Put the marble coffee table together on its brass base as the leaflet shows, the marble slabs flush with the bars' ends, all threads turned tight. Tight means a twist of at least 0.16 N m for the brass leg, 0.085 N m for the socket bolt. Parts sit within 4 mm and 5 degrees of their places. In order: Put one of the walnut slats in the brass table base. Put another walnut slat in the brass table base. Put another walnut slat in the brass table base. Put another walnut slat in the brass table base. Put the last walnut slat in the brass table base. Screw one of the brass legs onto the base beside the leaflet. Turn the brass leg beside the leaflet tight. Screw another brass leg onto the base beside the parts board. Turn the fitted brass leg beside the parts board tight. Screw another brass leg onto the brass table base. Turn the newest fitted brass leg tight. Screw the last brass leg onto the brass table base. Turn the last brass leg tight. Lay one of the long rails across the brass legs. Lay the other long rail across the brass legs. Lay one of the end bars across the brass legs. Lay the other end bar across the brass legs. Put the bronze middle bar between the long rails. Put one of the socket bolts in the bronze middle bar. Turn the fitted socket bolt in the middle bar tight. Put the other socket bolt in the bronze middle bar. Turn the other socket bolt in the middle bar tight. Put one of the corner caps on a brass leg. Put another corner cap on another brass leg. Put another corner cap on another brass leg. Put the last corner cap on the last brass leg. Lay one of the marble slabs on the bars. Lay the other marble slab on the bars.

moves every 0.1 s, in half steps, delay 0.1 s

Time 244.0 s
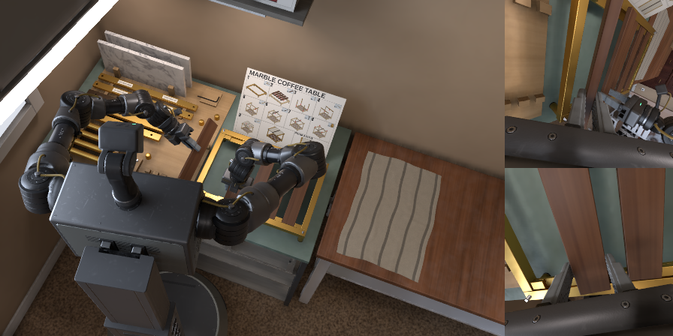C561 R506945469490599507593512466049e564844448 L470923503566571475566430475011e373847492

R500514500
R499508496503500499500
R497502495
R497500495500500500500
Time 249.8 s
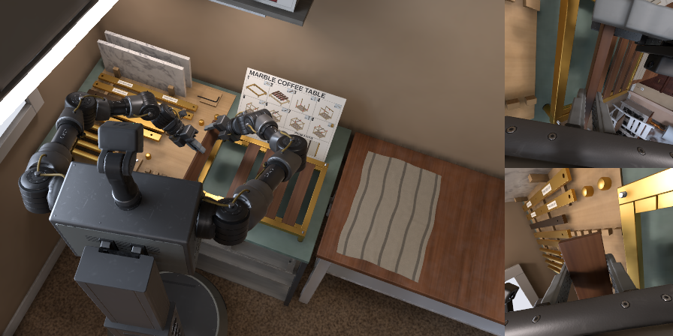C561 R481928526435571525566570474050e550849457 L474924501566571475566429475011e377848492

R500500500500500500490
R500500500500500500490
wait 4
L500498500500500500519
hold
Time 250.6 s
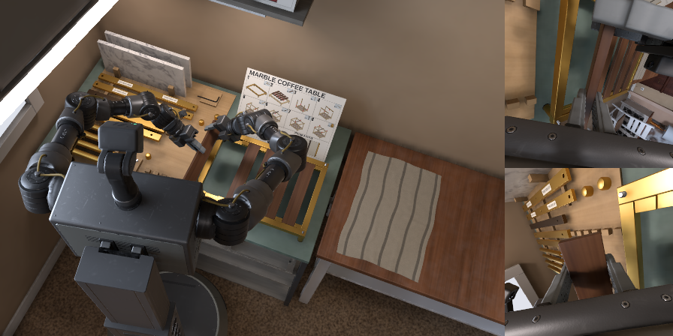C561 R481928526435571525566570474049e550849457 L474924501566571475566429475011e377848492

hold
R498498499
hold
hold
R509508497499500497500 L489490503
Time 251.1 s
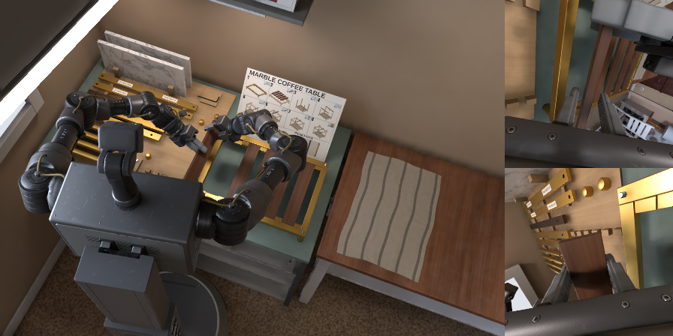C561 R481928526435571525567570474049e550849457 L474923501566571475566429475030e377848492

R526522491498498493500 L472474510500498500500
R541532490495500484500 L445468523501490504505
R542528494489500474500 L418480535502476515500
R540522498486500464500 L396500545501462523500
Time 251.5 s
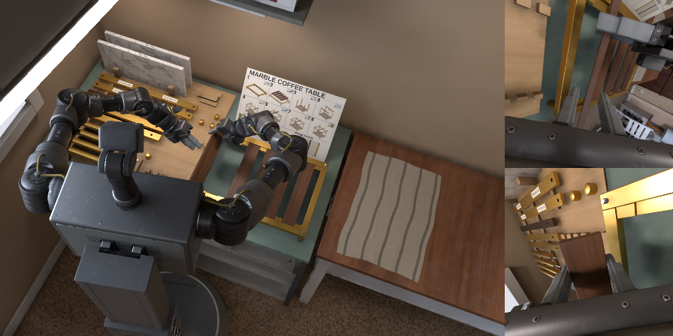C561 R488933524442579522574562472049e550848457 L464919506565574481571432480031e366844493

R538518499487500462500 L388516549502454528500
R542518498485500460500 L385526552501450530500
R542518498485500460500 L388528551501450530500
R544518499487500460500 L388528549501450532500e458482495
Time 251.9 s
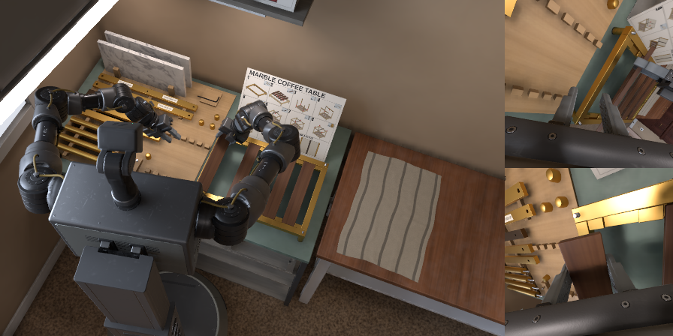C561 R495937524462591515586541468049e544843462 L444922515554584499584446502035e355842492

R543520497487500460500 L384528550503450532500e467478498
R536528499487500467500 L382526549503450532500
R521542500492500479500 L383526547503450532500
R511540499495500488500 L383526546501448532500
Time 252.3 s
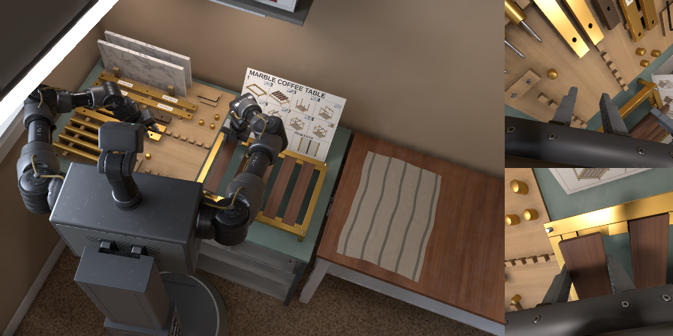C561 R503942524485599507593516466049e533841468 L421928525532593515588464532035e347839491

R505524497 L383526546503448532500
L386524544503450532500
L384524544503450532500
R500498500 L382524543501448532500
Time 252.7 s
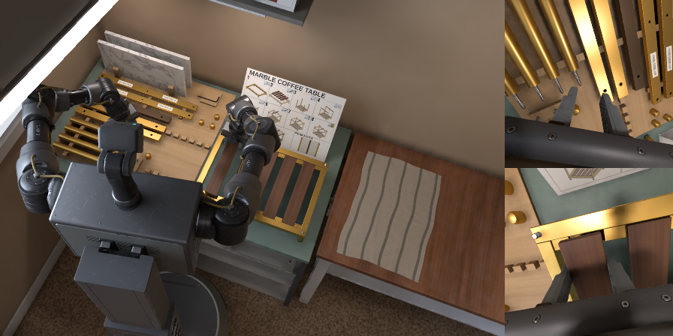C561 R504946524489599506593512466049e527844469 L394933535500597524574484566035e347839491

L383524541501450532500
L383524541501450532500
L383524541502448534500
L401528534502456528500
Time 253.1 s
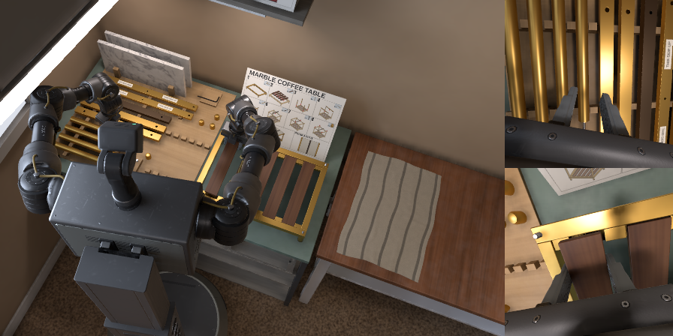C561 R503946524489599506593512466049e527844469 L370938544471594519548497588035e355842492

L437536522502470520500
L467534511501484511500
L489520503
hold
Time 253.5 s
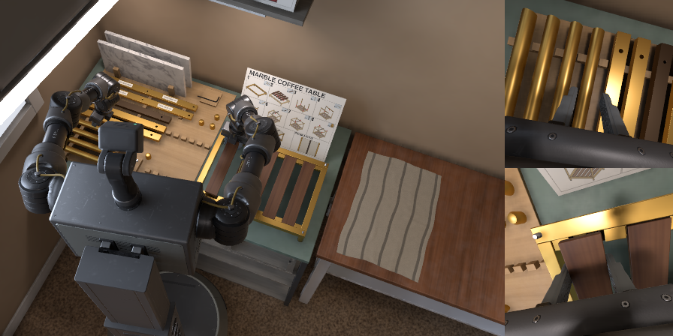C561 R504946524489599506593513466049e527844469 L361944547461591514535500594035e364848492

hold
hold
hold
L502500501
L502500501
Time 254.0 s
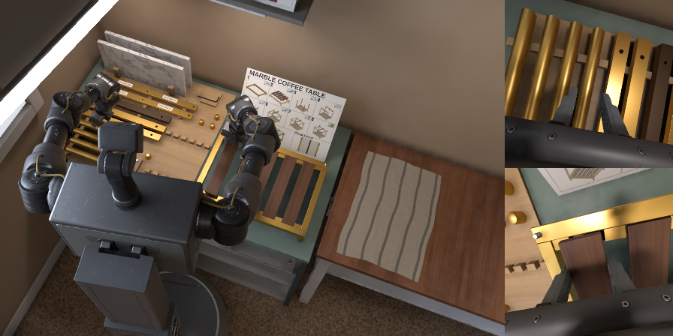C561 R504946524489599506593513466049e527844469 L361944547461591515535500594035e365848492

L502500501
hold
hold
hold
R501506498500500500500 L499518497
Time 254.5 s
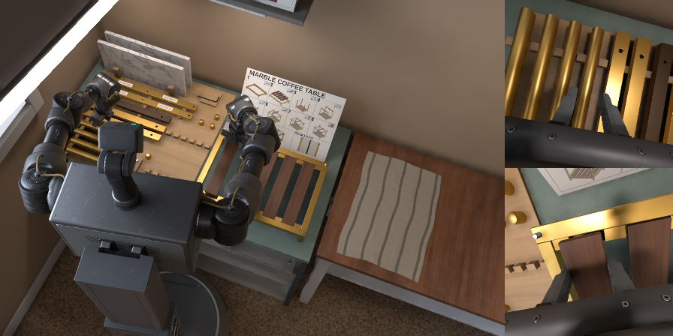C561 R504946524489599506593513466049e527844469 L361944547461591515535500594035e366848492

R501512496 L499538497
R501514496502500501500 L499556496
R501512498 L501560498
R499508497 L499548496499500502500
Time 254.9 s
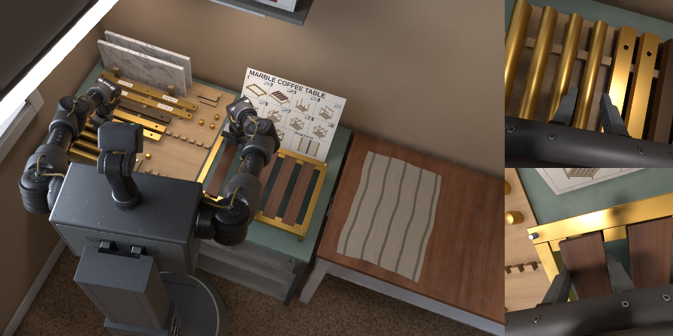C561 R504948523489599507593513466049e527846469 L361952547461591515535500594035e374856489

R499502496 L501528498
R499498496 L503518503503500499500
R499498496 L499514502502500501465
R497502497e493496502 L498510499e513508493
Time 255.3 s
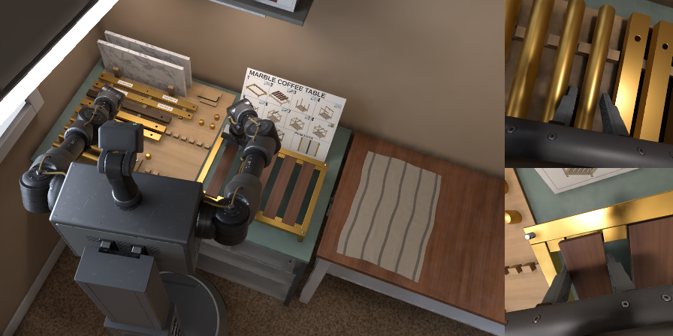C561 R504949523489599507593513466049e528846468 L361958547461591515535500594035e383862485

R499506497496500501500 Le506500495
R499508497 Le501496496
R501512498496500501500
R501506498 Le499500496
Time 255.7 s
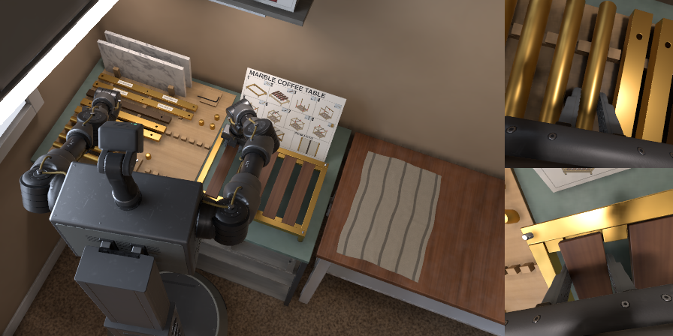C561 R504951523488599506593513465049e526846469 L361959547460590515535500594025e384863485

R503504499 Le499500496
R505504497497500495500 Le499500496
R504508499495500490500 Le499502497
R504510499493500483500 L498500499e501502496
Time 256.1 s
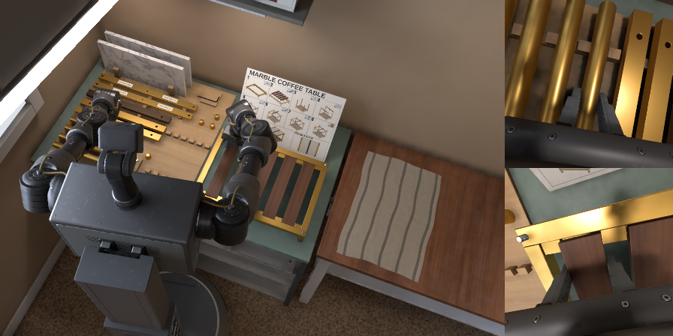C561 R504952523489599504593512465049e523848469 L361959547460590515535500594025e384862485

R503508499493500483500 Le501500496
hold
hold
R500500500500500500500
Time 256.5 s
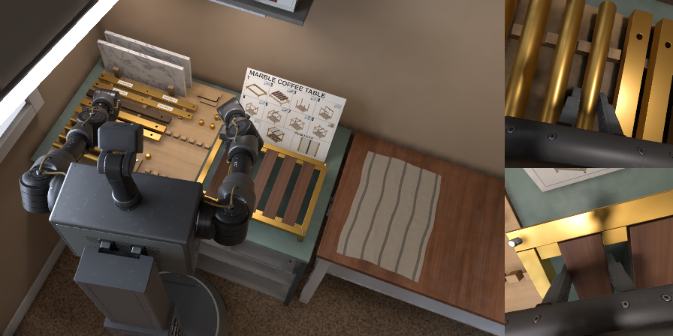C561 R504953523499600500594501465049e512850470 L361959547460590515535500594025e384862485

Le497502497
hold
hold
hold
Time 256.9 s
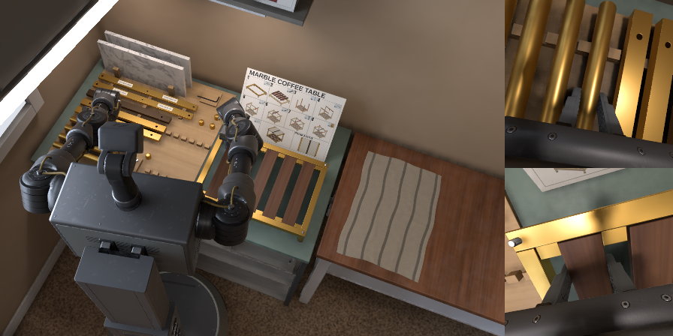C561 R504953523499600500594501465049e512850470 L361959547460590515535500594025e384863485

R501500498500500500513 L501482503e445482514
L500464500e413466523
R499496497 L499448497
R498476499 L514428488497500495500
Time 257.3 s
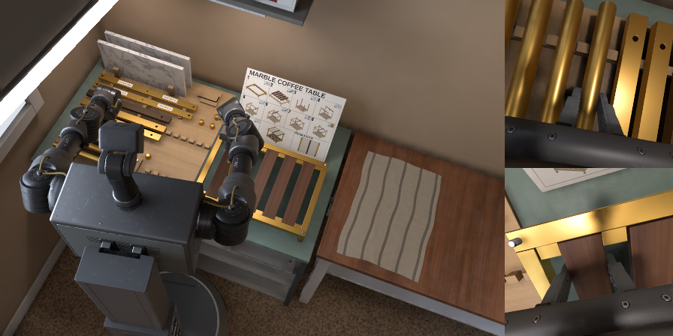C561 R505953523499600500594501465062e513850471 L361955547460590515535500594025e371858488

R499452497500496500496 L537410482495500488500
R495424494506482500500e575440507 L570418471493500481500
R486410490512466502500e595430498 L594442460491500476500
R479410485520450502500 L611456453488500471500e493468510
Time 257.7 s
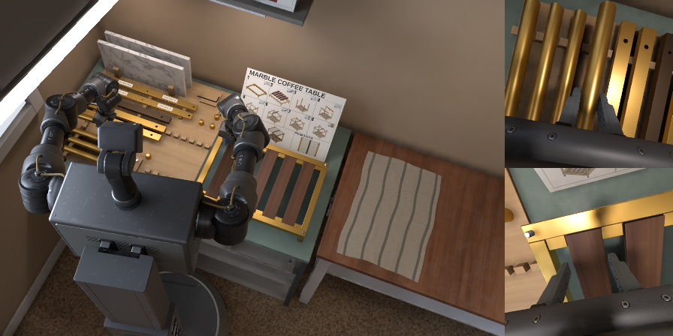C561 R504945522500600501595501469058e521843472 L368942544466593513535500594025e360849491

R472424481525438501500 L613458453489500469500e498458514
R467432477527430502500 L613460451489500469500e503452516
R467434477527430502500 L612460451488500471500e510450516
R467432477527430502500 L613460451489500469500e510454514
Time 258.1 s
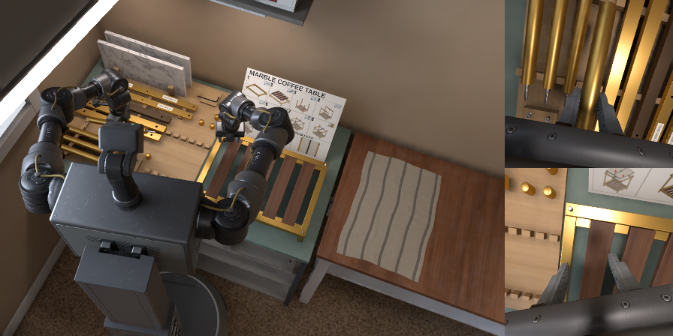C561 R499929519495598517599503510058e538829469 L389934534485599506535500594025e359842493

R467434477527430502500 L614460449489500469500e508470509
R465434477526430504500 L612458451489500469500e510486507
R464434474526430504500 L613458451488500471500e512496502
R464432474527432502500 L613458451489500469500e514502502
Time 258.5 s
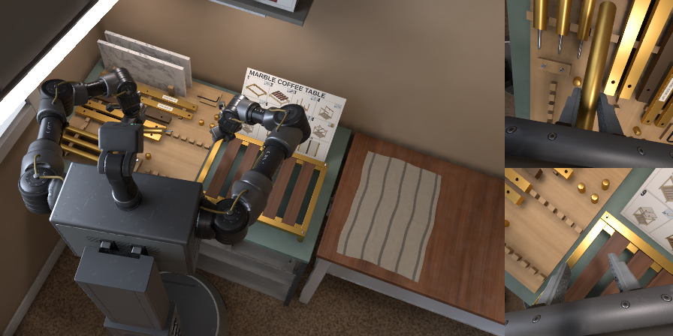C561 R491914514480593531579496561058e551817463 L414926523508600497535500594025e362836495

R464432474529432503500 L616458450489500469500
R466434475527432502500 L611458453489500469500
R467434473527430502500 L607458453490500472500
R465434472527430502500 L592464461491500474500
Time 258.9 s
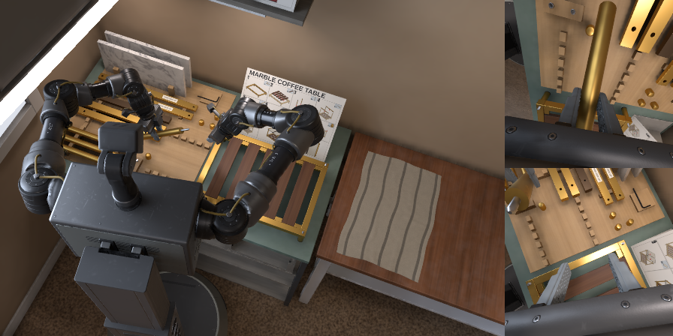C561 R484900509464586535542482589058e559810458 L437918513528596489534500594025e365838495

R463432472527430502500 L573470468494500479500
R465434470527432502500 L541482483495500488500
R465434470527432502500 L515492492
R472446475522444503500
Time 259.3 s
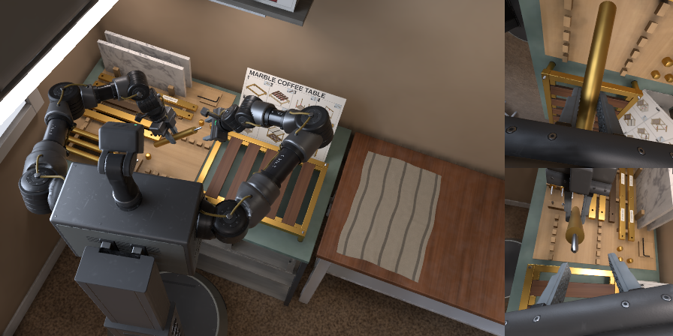C561 R477886503447580529497464593058e563805453 L449913508538591485534501594025e368840495

R477458480516456501500e502474494
R487478488508474500500
hold
hold
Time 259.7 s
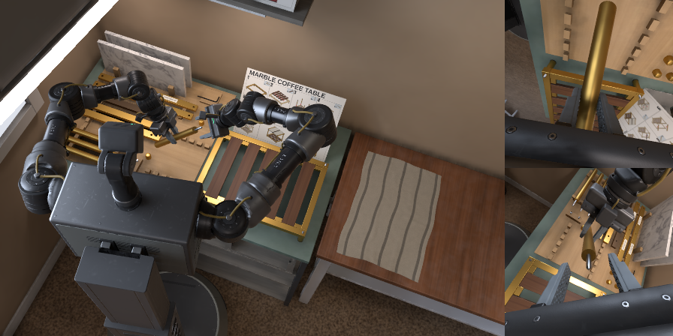C561 R473879499440577522473455585058e564802452 L449913508539591485534501594025e367840495

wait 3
L498498499
hold
R501500498 L498498499
hold
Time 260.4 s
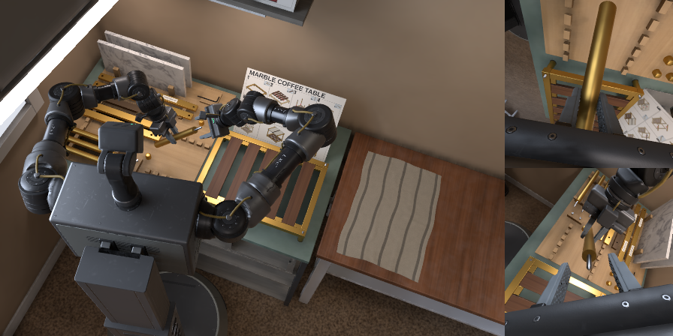C561 R473879499439577522473455585058e564802452 L449913508538591485534501594025e367840495

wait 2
B501500504
B501500513
B500500521
B500500519
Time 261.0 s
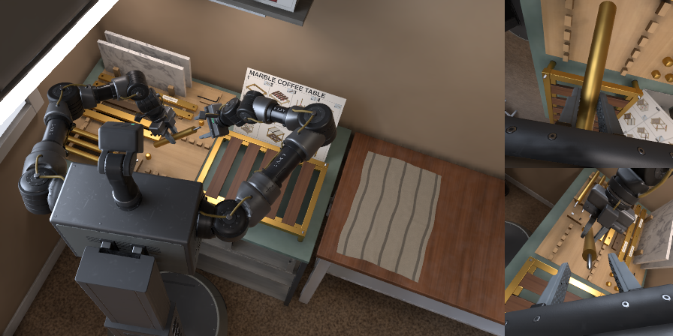C561 R472879500439577521472455585058e563802454 L448913508539591486533501594025e366840494

hold
hold
hold
R493516502500500500488 B500500500
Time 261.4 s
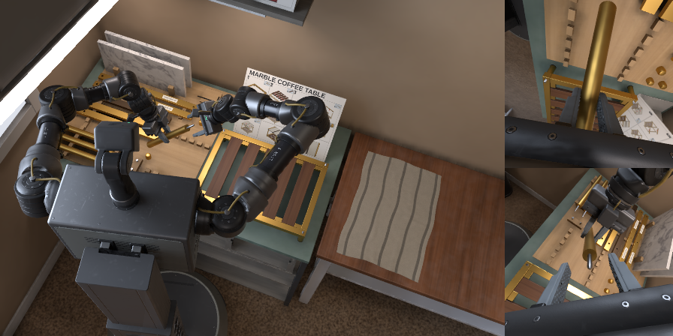C561 R466879501439577519469455584058e560802459 L442913509539591487530500595025e362840492

R475532507
R457548512500500500500
R453550517
R463544512
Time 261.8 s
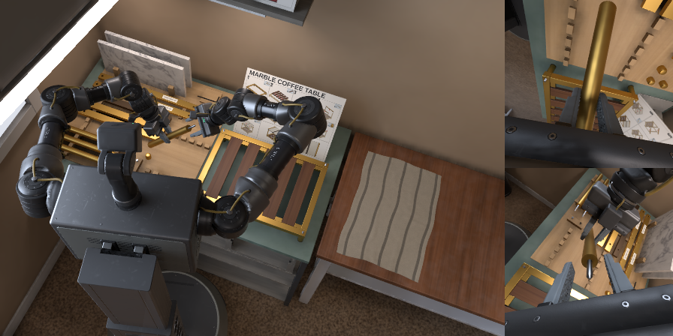C561 R461886503439577518469455584046e554808464 L443913509539591487530501595025e362840492

R475532507
R489516503
hold
hold
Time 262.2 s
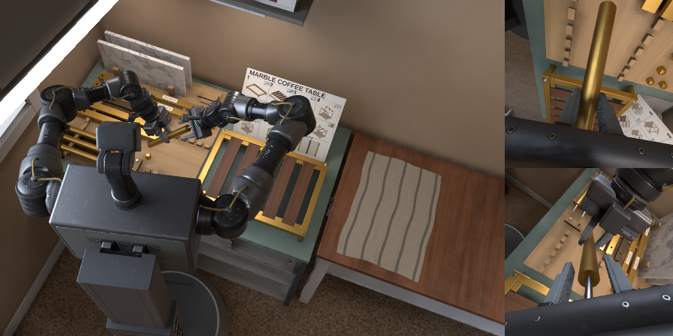C561 R457892505438577519469455584046e550811467 L443913509539591487530501595025e362840492

R499500497500500500460
R500500500500500500460
R500500500500500500460
R500500500500500500472
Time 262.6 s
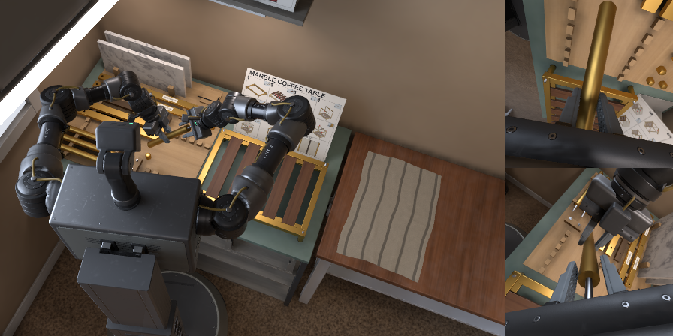C561 R457892505438577519469455584026e550811467 L443913509539591487530501595025e362840492

hold
hold
L500500500500500500520
hold
hold
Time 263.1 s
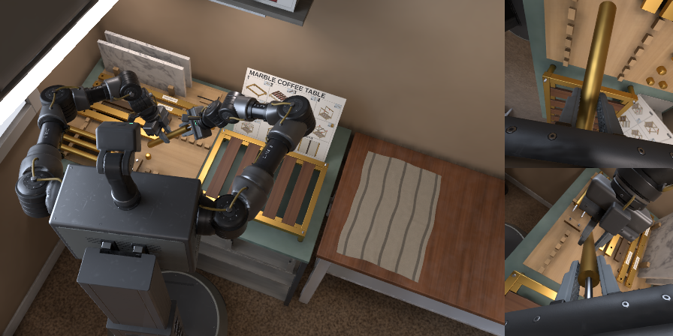C561 R457892505439577519469455584025e550811467 L443913509539591487530501595031e362840492

hold
R501498498501500503500 L494488500
L484468503
R509506497 L463462512503500505490
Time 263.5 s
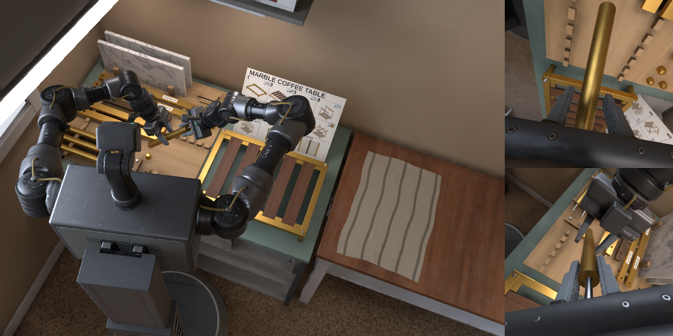C561 R457892505439577519469455584025e550811467 L442913509539591487530501595045e361839492

R525520495498504499500 L433478519504500514500e471454506
R554522496495510496500 L410504527508502521500e470456503
R584506499492518493500 L402528532509502526500e479470502
R606490502490522493500 L401542530510502528500e484486499
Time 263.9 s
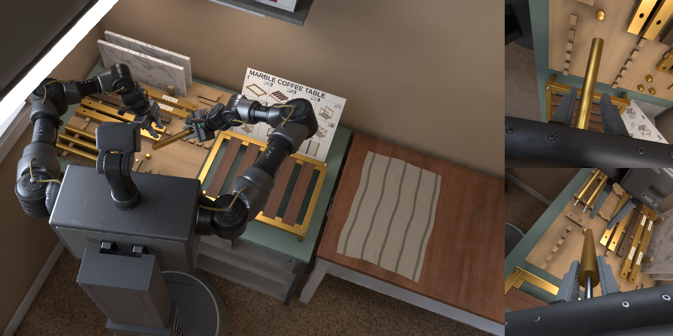C561 R464896504441578520472457586025e556812463 L428909513530595491531500595035e355830492

R613486501488524492500 L401546530510502530500e493478502
R613484501488526490500 L398544531510502530500e492480500
R613484501486526490500 L398542533510502530500e492490498
R613484501486526490500 L396544531511502531500e494504498
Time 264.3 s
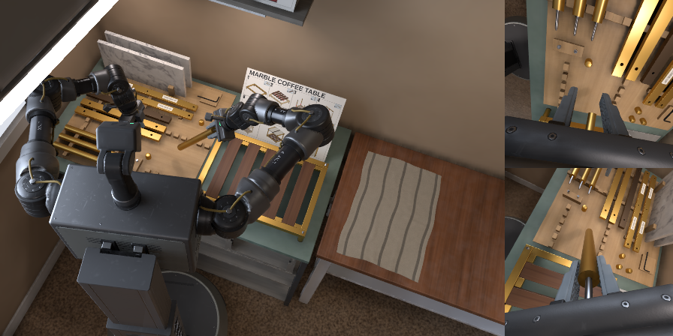C561 R484894504449583522483465592025e564808456 L410917519512599496532500595035e353828492

R610482503488526490500 L398542531512502529500e494508498
R613482501488526490500 L400542532510502528500e500510500
R613482501488524490500 L400542532510502528500
R613484499486524490500e524476463 L400542532511502531500
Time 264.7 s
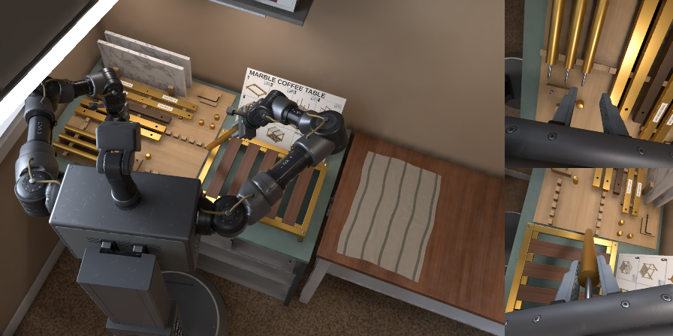C561 R507890504459589522498475597025e573802446 L389926526492600503533500594035e352829492

R613482501488526490500e523486465 L398542531511502531500
R613482501489526488500e523496467 L398544531512502529500
R613484501489526488500 L400544532510502528500
R611482501488526490500 L421544524509500524500
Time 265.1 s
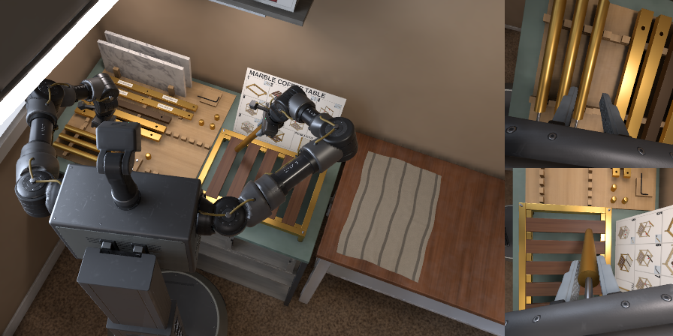C561 R530887504470593520514484598025e578800439 L369935532472595510534500594035e353833491

R613482499486526490500 L454548515507500517500
R613482499486526490500e504498493 L482540505
R613484499489524488500 L496520501
R611484499489524488500
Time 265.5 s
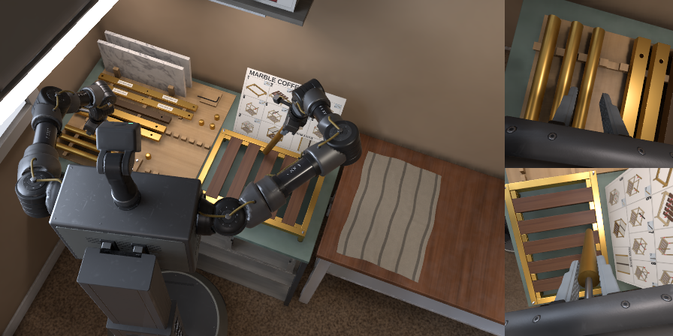C561 R556884504481597514533493594025e580798435 L357944536461591515535500594035e356841490

R613482499487526488500
R611480501487526488500
R611482501489526488500
R613484501489524488500 L500502500499500502500
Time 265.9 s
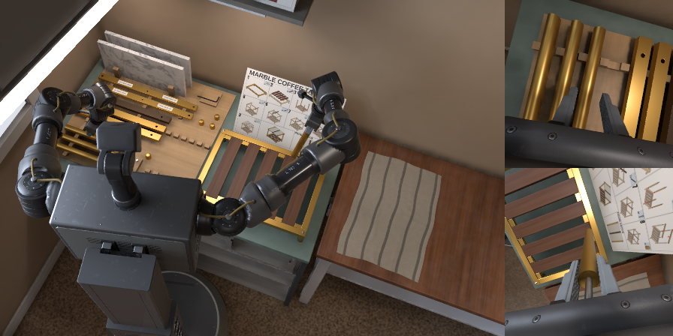C561 R576881503490599509546497588025e578797438 L358944536461591515535500594035e356841490

R614488498487524488500 L500500500
R594500500489520488500
R556524501494514492500
R525532501497506495500
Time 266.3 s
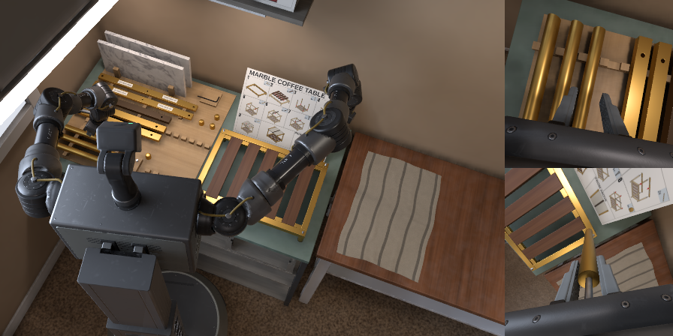C561 R597879503497600501561501580025e571798448 L358944536460590515535500594035e357842490

hold
hold
R498498499
hold
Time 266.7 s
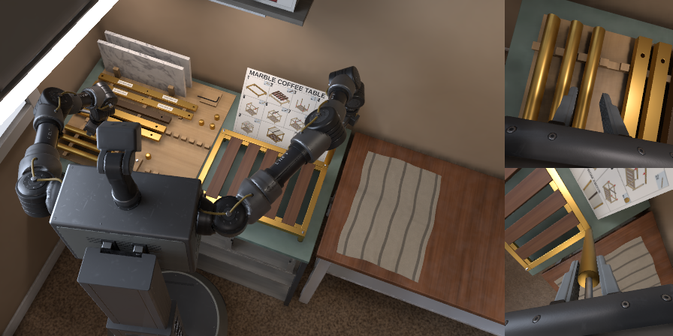C561 R601883503499600500563500578025e569802450 L358944536460590515535500594035e357842490

hold
hold
R496508501
R494516500499500497500
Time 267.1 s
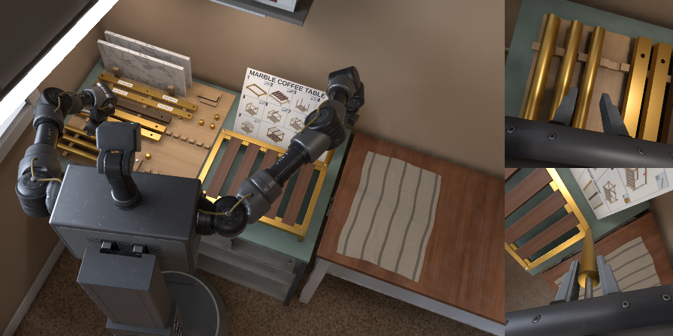C561 R601884503499600500563500578025e569802450 L358944536460590515535500594035e357842490

R494518500
R496514501
R497512501
R498510499500508500500
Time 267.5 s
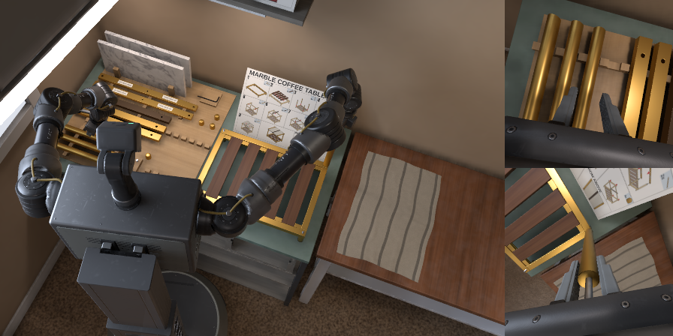C561 R600887504500600500563500578025e569804451 L358944536460590515535500594035e357842490

R497506501502544501500
R497504501502584501500
R497504501502608501500
R497504501502614501500
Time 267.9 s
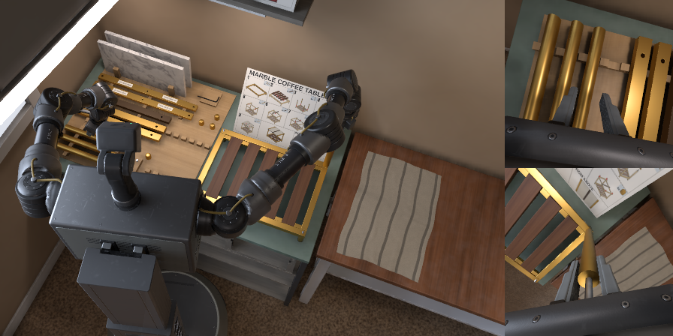C561 R600888503500600500587500549025e569807451 L358944536460590515535500594035e357842490

R497504501502614501500e503514499
R497504501502614501500e503506497
R497504501502614501500e506502494
R497504501502614501500e504498493
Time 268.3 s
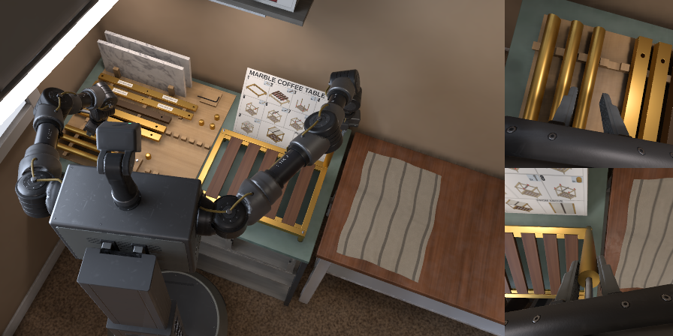C561 R600888503500600500598500481025e569808452 L358944536460590515535500594035e357842490

R497504501503614499500
R497504501503614499500e506500495
R497504501500616500500e503500497 Le492506498
R497504501500616500500
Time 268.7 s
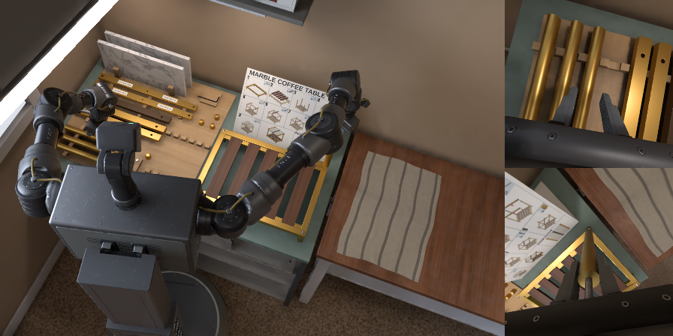C561 R600888503501600500556500417025e569809451 L358944536460590515535500594035e357841490

R497504501500614500500e503504499
R497504503500614500500e505498497
R497504501502614501500
R497504501502614501500e503502497
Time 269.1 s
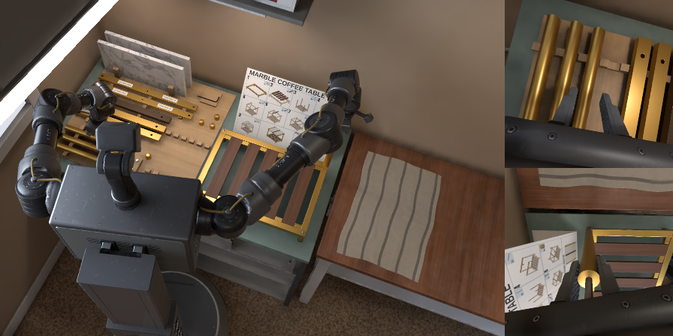C561 R600888503501600500470500405025e569809451 L358944536460590515535500594035e356843490

R497504501501616498500e503500499
R497504501501614498500e503498499
R497504501501616498500e500502500
R497504501501614498500e500502500
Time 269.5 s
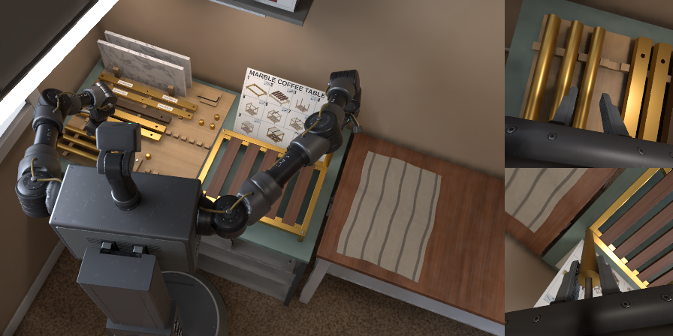C561 R600888503501600500411500454025e569808452 L358944536460590515535500594035e356842490

R497504501501614498500e503502499
R497504501501614498500e500502500
R497504501501614498500e500504500
R497504501501616498500e503502499
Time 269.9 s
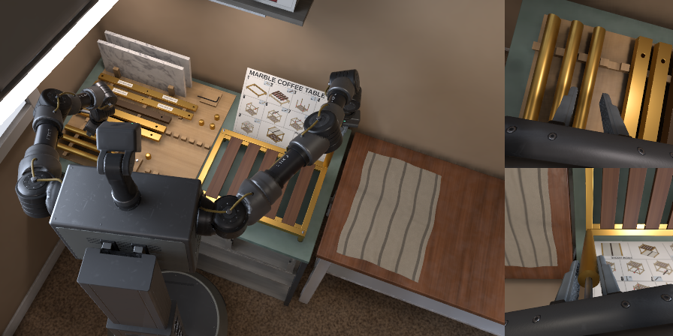C561 R600888503500600499405500531025e568809452 L358944536460590515535500594035e356842490

R497504501501616498500e501500498
R497504501501614498500
R497504501501614498500
R497504501501606498500
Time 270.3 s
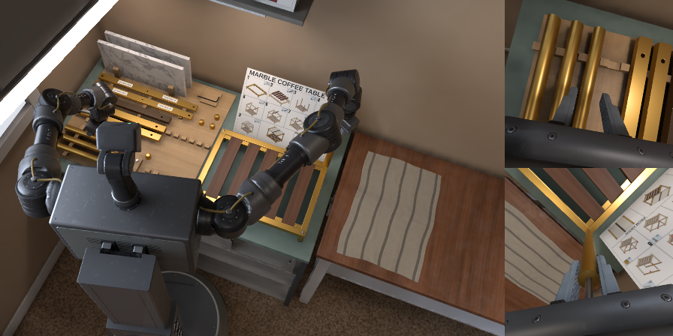C561 R600888503500600500448500585025e568809452 L358944536460590515535500594035e356843490

R497504501501570498500
hold
hold
hold
